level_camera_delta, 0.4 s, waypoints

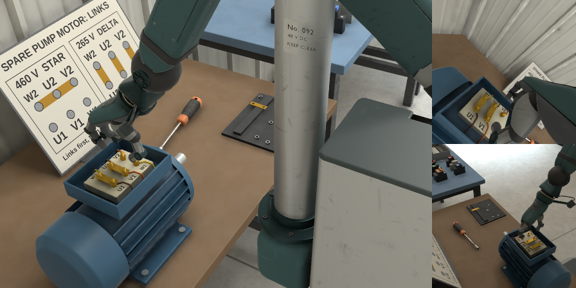R -219 633 748, 1 100 2, -85 0 53, 36, tips 16 11 112, 15 82 113, 6 44 74. Base. Camera 868, -4 64 77, 100 6 0

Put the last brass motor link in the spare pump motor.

R500501501500500500499t500500500i500500499m500500499 B562500500
